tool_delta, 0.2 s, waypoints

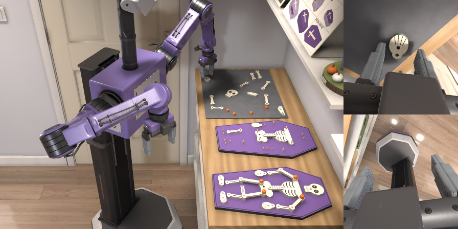R -51 860 997, 0 100 0, -78 0 -63, 94. L 193 1099 1907, 1 100 0, -86 1 -51, 48. Base. Camera 1146, -1 59 81, 100 1 0

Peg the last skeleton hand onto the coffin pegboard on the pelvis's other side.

R500500500 L500498512 B500500500
